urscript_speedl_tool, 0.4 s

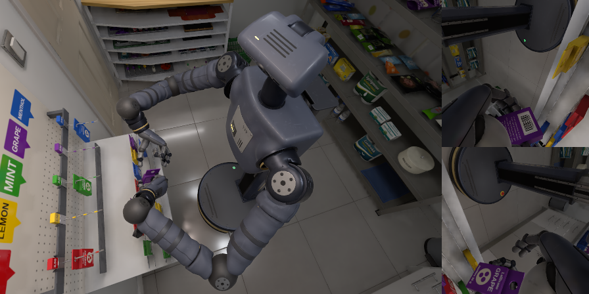R -194 725 307, -5 55 -83, 82 50 28, 75, tips 15 2 124, 24 92 125, 7 92 125, -10 41 66, -22 39 59. L -208 771 250, -56 56 61, -82 -48 -31, 47, tips 15 -15 124, 24 -77 125, 6 -77 126, -10 -42 56, -22 -42 51. Base. Camera 948, 8 88 47, 100 -9 0

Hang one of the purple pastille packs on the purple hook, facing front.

speedl(in_tool([0.000, 0.000, 0.000, 0.00, 0.00, 0.00]), a=5) # right
rq_move(55) # right
set_thumb([0.000, 0.000, 0.000]) # right
set_index([0.000, 0.000, 0.000]) # right
set_middle([0.000, 0.000, 0.000]) # right
set_ring([0.000, 0.000, 0.000]) # right
set_little([0.000, 0.000, 0.000]) # right
speedl(in_tool([0.008, -0.002, 0.003, 0.04, -0.05, 0.09]), a=5) # left
rq_move(167) # left
set_thumb([0.000, 0.000, 0.000]) # left
set_index([0.000, 0.000, 0.000]) # left
set_middle([0.000, 0.000, 0.000]) # left
set_ring([0.000, 0.000, 0.000]) # left
set_little([0.000, 0.000, 0.000]) # left
set_base([0.000, 0.000, 0.000])
